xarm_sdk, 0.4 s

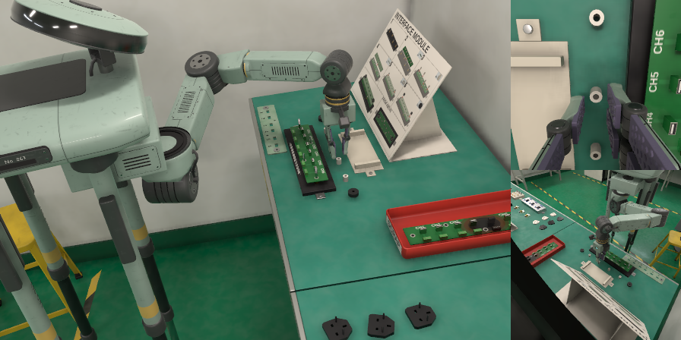R 685 123 51, -1 0 -100, -99 13 1, 22. Base. Camera 253 -1074 939, 13 79 -59, 96 -24 -11
arm.set_servo_cartesian([684.7, 123.4, 50.5, 179.7, -0.3, -97.7])
arm.set_gripper_position(156)
base.move(0.0, 0.0, 0.0)

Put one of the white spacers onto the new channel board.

arm.set_servo_cartesian([686.0, 122.9, 42.6, 180.1, 0.0, -97.7])
base.move(0.1, 0.0, 0.0)
